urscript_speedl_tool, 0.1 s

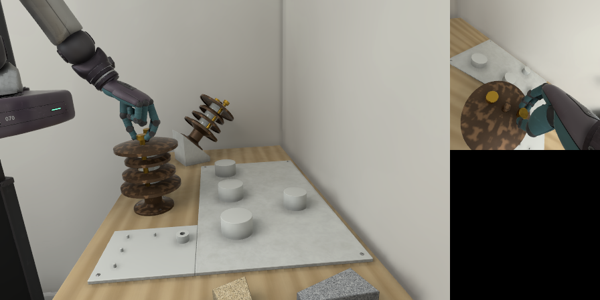R -214 162 721, 0 100 1, 100 0 -2, 17, tips 16 31 124, 24 62 125, 6 64 126, -10 42 56, -22 42 51. Base. Camera 1197, -1 28 96, 100 5 0

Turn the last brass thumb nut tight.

speedl(in_tool([-0.001, 0.003, 0.001, -0.01, 0.00, 1.94]), a=5)
rq_move(248)
set_thumb([0.000, 0.000, 0.000])
set_index([0.000, 0.000, 0.000])
set_middle([0.000, 0.000, 0.000])
set_ring([0.000, 0.000, 0.000])
set_little([0.000, 0.000, 0.000])
set_base([0.000, 0.000, 0.00])
